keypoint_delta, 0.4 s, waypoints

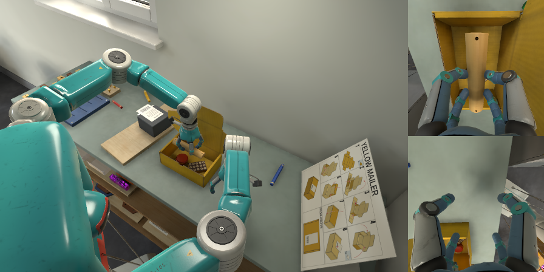R 111 746 473, 0 100 0, -98 0 -18, 99, tips 0 -56 123, 57 0 124, 0 56 123, -56 0 123. L -33 782 688, 0 100 0, -20 0 98, 40, tips 0 27 123, 26 0 123, 0 -26 124, -28 0 123. Base. Camera 1699, 2 72 70, 100 -3 0

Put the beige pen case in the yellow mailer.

R500500500504501501496501499t500500500i500500500m500500500r500500500 L499524501503500485497500514t500485493i473500487m500528486r528499487 B500500500
